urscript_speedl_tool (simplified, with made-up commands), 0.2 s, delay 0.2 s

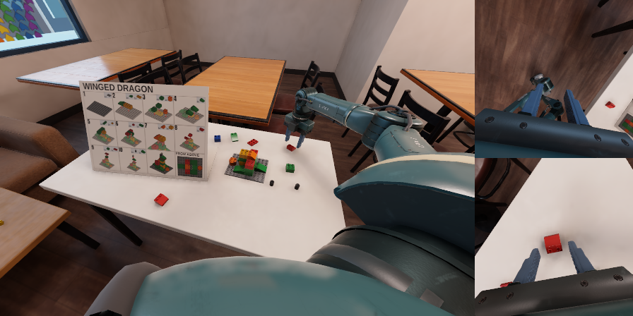R 254 462 594, 0 100 0, 63 0 -77, 53. L -431 259 -10, 0 100 0, 10 0 100, 40. Base. Head -30 44. Camera 505, 0 69 72, 100 0 0

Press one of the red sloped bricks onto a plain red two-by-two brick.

right: speedl(in_tool([0.000, 0.000, 0.018, 0.00, 0.00, 0.00]), a=5)
right: rq_move(131)
left: speedl(in_tool([0.000, 0.000, 0.000, 0.00, 0.00, 0.00]), a=5)
left: rq_move(163)
set_base([0.000, 0.000, 0.00])
set_head([0.00, 0.00])
